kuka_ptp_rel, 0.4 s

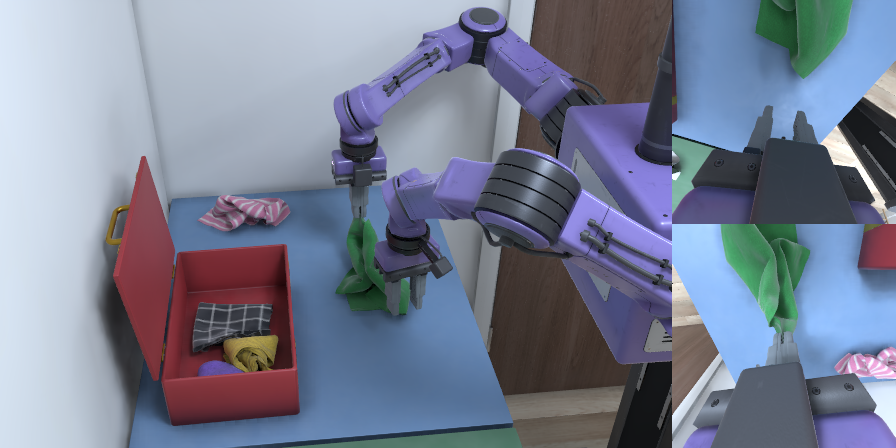R joints 130 68 49 117 -49 -97 -22, 444 -300 118, 0 0 -100, 100 9 0, 2. L joints 126 -2 57 100 -35 -66 23, 390 -65 81, 0 0 -100, -96 -27 0, 32. Torso joints 671. Base. Camera 560 856 890, -5 -82 -57, -100 7 -2

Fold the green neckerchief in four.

R: PTP_REL {A1 4.54, A2 -1.74, A3 -5.53, A4 0.05, A5 0.37, A6 3.06, A7 -1.72}
R: GRIP(1.7)
L: PTP_REL {A1 -0.08, A2 -0.04, A3 -0.08, A4 0.04, A5 -0.16, A6 0.17, A7 0.02}
SET_torso({t1 1.1})
